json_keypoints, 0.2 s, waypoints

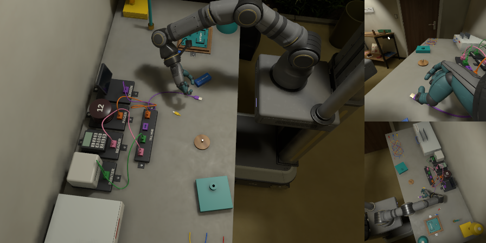R 430 113 71, -70 7 -71, 9 100 0, 11, tips 15 23 91, 15 56 92, 5 37 62. Base. Camera 439 741 1047, 1 -44 -90, -99 -11 4
{"arm": {"points": [514.3, 105.5, 156.0, 428.6, 97.8, 70.9, 431.5, 128.8, 70.9], "thumb": [14.5, 22.7, 90.8], "index": [14.6, 56.2, 92.1], "middle": [5.3, 36.7, 62.2]}, "base": [0.0, 0.0, 0.000]}

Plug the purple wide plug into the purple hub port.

{"arm": {"points": [524.6, 88.4, 118.5, 438.5, 89.6, 33.5, 444.7, 120.4, 33.5], "thumb": [14.9, 22.8, 90.8], "index": [14.8, 55.5, 92.2], "middle": [5.3, 36.5, 62.1]}, "base": [0.0, 0.2, 0.000]}
